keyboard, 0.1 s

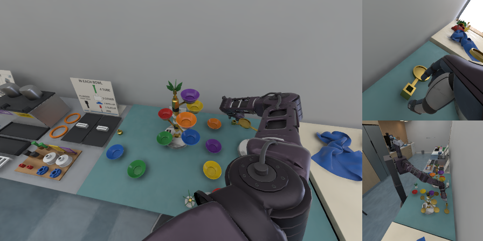R 345 583 522, 7 96 29, 100 -6 -4, 28, tips 13 11 104, 13 68 105, 5 36 63, -8 34 55, -18 33 50. Base. Head -36 49. Camera 661, 0 76 65, 100 0 0

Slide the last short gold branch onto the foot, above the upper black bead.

> d4 f4 s1 e2
